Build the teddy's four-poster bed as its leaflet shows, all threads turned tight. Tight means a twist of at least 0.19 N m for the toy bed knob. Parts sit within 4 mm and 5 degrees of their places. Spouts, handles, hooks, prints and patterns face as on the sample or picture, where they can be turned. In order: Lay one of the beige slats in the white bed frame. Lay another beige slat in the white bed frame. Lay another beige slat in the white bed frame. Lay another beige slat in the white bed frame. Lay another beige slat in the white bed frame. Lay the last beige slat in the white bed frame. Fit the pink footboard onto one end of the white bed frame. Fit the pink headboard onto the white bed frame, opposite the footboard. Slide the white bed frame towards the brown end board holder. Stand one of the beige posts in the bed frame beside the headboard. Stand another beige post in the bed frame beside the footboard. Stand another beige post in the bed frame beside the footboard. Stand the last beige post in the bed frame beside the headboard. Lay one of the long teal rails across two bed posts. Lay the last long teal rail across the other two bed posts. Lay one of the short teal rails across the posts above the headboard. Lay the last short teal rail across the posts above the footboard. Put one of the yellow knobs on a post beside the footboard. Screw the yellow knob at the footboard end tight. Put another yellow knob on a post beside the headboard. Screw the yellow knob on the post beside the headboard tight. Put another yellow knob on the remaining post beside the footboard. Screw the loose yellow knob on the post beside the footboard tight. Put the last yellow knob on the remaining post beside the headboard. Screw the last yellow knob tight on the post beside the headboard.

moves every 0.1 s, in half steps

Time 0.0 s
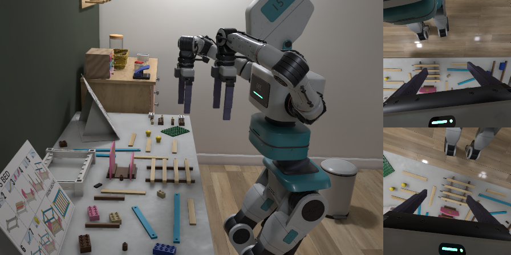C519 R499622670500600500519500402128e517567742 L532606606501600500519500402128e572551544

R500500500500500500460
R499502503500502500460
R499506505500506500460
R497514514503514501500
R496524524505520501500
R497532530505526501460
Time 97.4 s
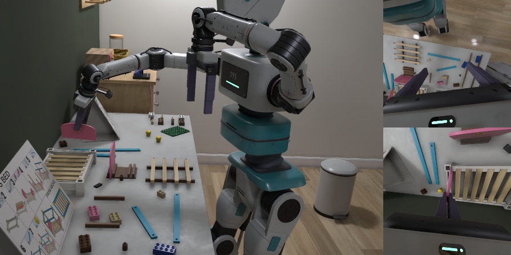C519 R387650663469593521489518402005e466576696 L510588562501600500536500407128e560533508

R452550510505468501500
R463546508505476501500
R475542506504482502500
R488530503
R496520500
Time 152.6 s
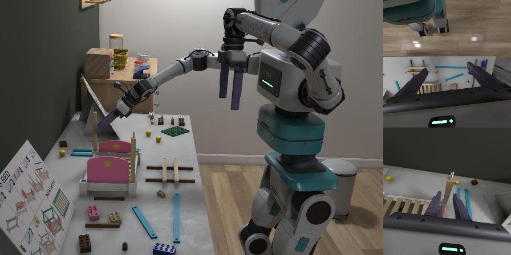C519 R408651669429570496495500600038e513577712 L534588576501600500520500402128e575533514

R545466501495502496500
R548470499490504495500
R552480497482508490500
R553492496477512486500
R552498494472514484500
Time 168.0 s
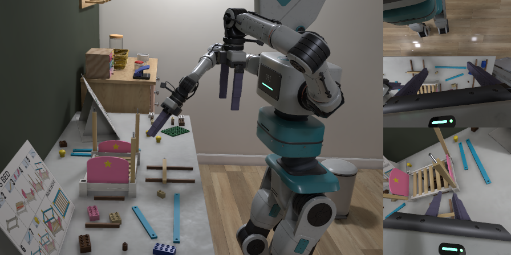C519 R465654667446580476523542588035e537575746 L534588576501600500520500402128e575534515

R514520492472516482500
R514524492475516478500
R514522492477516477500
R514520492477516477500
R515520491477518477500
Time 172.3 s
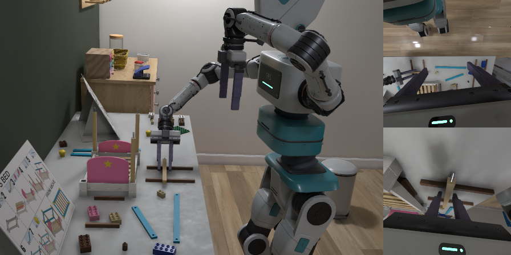C519 R482685650504571430600500505035e530596736 L535588576501600500519500402128e575534514

hold
hold
hold
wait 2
R500494500
R500486500
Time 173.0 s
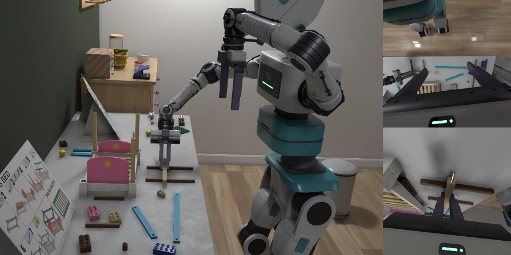C519 R482684650504571430600500505015e530596736 L534588576501600500520500402128e575534514

R501472502
R501458502501498502500
R499442503503496505500
R499428505508494509500
R499416510512490516500
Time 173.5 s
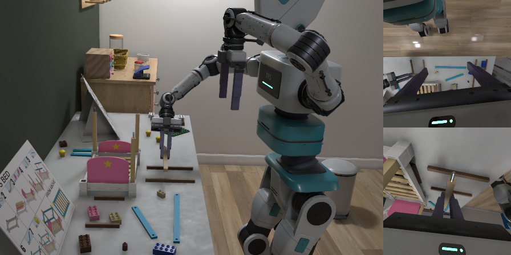C519 R482670651502574433599505509015e531588740 L534588576501600500520500402128e575534514

R498408513515488521500
R498404515517488525500
R498402515520486525500
R498402515520486525500
R497402514518486526500
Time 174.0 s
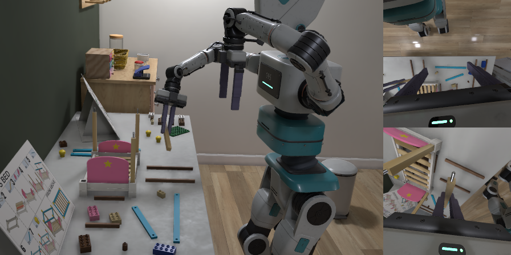C519 R482643655490584446594526523015e537573746 L534588576501600500520500402128e575534514

R497400514518486526500
R495400515519488524500e516456507
R496400516519488524500
R497400514518486526500
R497400514518486526500
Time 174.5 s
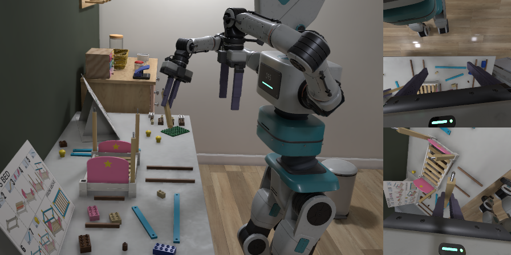C519 R481616659474588459581543540015e541563748 L534588576501600500520500402128e575534514

R495402515520486525500
R496410512518488522500
R496422509514490519500
R498444508509494515500
R499466505506496510500
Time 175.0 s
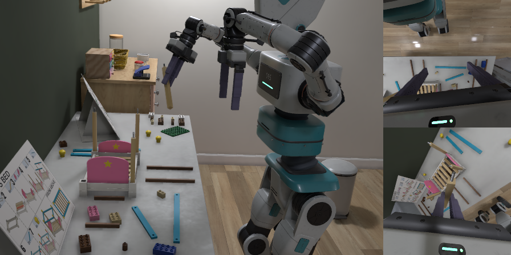C519 R480596662462587468569550553015e542556747 L535588576501600500520500402128e575534514

R498486501
hold
hold
R500500500
B500500499
B500500488
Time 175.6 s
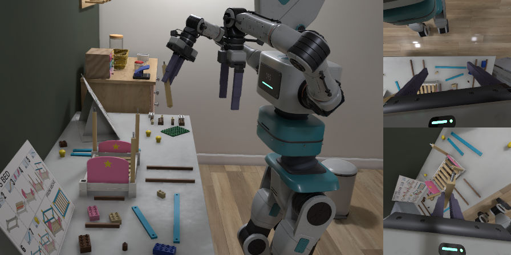C519 R480594663460586469568550554015e543555746 L534588577501600500519500402128e575534514

B500500472
R500500504 L499500503 B500500458
B500500456
B500500466
R501500497 B501500484
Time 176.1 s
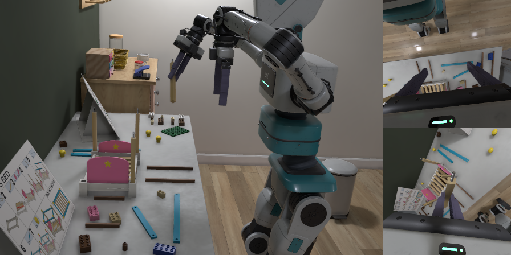C519 R485594681457586474574551544015e559555755 L528588588501600500506500400128e560534520

R500500496 B509500497
B523500502
B539500501
L493502500 B550500501
B554500500
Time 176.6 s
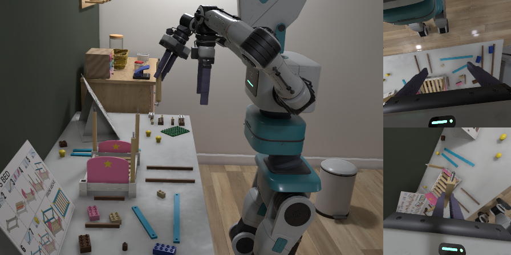C519 R467594679457586474574550544015e544555754 L510588586501600500506500400128e545534520

B551500500
B542500500
B529500500
B513500501
B501500507
